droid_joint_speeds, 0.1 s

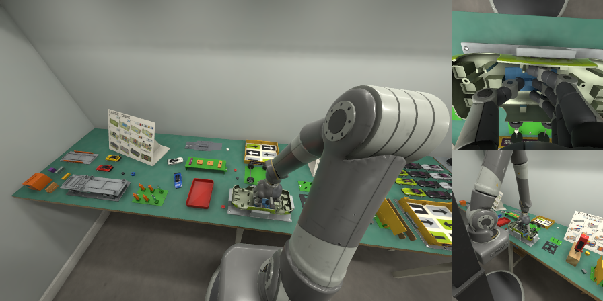R joints 17 19 16 139 -20 27 -84, 405 -11 56, 0 0 -100, 6 100 0, 14, tips 0 -18 175, 30 5 176, 0 18 179, -30 15 176. Torso joints 739. Base. Camera 21 163 810, 70 5 -71, 8 -100 0

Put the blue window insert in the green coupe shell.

[0.02, -0.04, 0.06, -0.10, 0.01, 0.27, -0.11, 1.00, 0.000, 0.000, 0.000, 0.000, 0.000, 0.000, 0.000, 0.000, 0.000, 0.000, 0.000, 0.000, 0.000, 0.000, 0.000, 0.00]
